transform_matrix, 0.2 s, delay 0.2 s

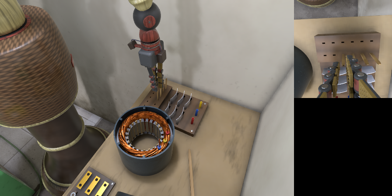R 507 -194 126, 7 -8 -99, 73 68 0, 13. Camera 335 -710 684, 16 63 -76, 95 -29 -4
matrix: -0.676 0.733 0.071 0.507 0.729 0.680 -0.079 -0.194 -0.106 -0.002 -0.994 0.126; gripper: 0.013

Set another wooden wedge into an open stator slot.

matrix: -0.676 0.733 0.071 0.508 0.729 0.680 -0.080 -0.193 -0.107 -0.003 -0.994 0.118
